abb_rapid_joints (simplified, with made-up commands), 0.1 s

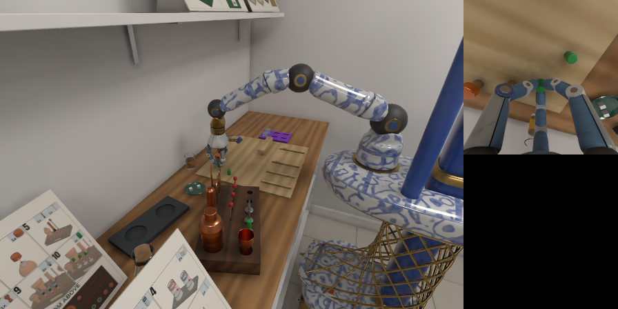R joints -21 61 3 58 -7 60 -64, 633 230 44, 3 -4 -100, 0 100 -4, 10, tips 0 -13 146, 11 6 146, -11 6 146. Torso joints 531. Base. Camera 44 969 616, 50 -71 -49, -82 -57 -1
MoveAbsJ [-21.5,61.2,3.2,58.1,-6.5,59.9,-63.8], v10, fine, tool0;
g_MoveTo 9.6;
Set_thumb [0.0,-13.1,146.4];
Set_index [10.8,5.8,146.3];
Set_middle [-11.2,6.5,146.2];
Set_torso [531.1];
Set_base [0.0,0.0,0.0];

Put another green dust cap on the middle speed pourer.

MoveAbsJ [-22.4,56.7,3.6,60.6,-6.7,61.9,-63.5], v200, fine, tool0;
g_MoveTo 0.0;
Set_thumb [0.0,-4.5,142.5];
Set_index [-0.1,-0.4,139.9];
Set_middle [-1.2,0.7,140.3];
Set_base [0.0,0.1,0.0];
